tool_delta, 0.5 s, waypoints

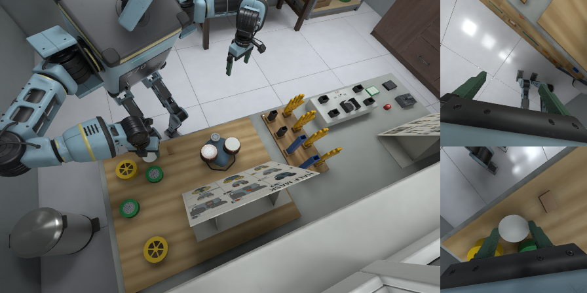R -237 796 334, 0 100 1, 100 0 3, 62. L 132 647 720, -1 100 0, -70 -1 -72, 110. Base. Camera 839, 7 90 43, 100 -8 0

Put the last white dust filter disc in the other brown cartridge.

R495591444500500500490 L500500500 B500500500
